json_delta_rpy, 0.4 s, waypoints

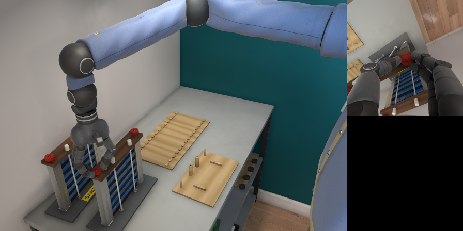R 790 106 274, -1 0 -100, 52 86 0, 21, tips 0 -21 176, 15 24 178, -15 21 178. Base. Camera 217 637 907, 41 -75 -52, -88 -47 -2

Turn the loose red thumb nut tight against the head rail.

{"arm": {"position": {"x": -3.3, "y": 4.9, "z": 1.7}, "rotation": {"roll": -0.1, "pitch": 0.1, "yaw": -38.8}, "grip": 0.03, "thumb": {"thumb_x": 0.0, "thumb_y": 8.1, "thumb_z": -2.9}, "index": {"index_x": 0.0, "index_y": -4.0, "index_z": -0.7}, "middle": {"middle_x": 0.0, "middle_y": -5.4, "middle_z": -1.5}}}
